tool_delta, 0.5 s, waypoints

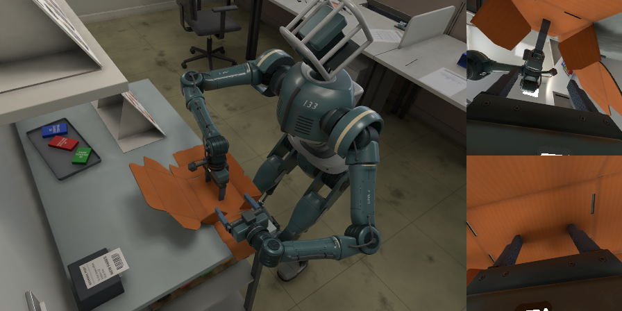R -4 968 822, -1 100 -1, -51 0 86, 90. L 57 865 670, -50 10 86, -86 7 -51, 97. Base. Camera 983, 5 70 72, 100 -7 0

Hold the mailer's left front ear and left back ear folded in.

R497501510500499499501 L515509534500500493513 B500500500
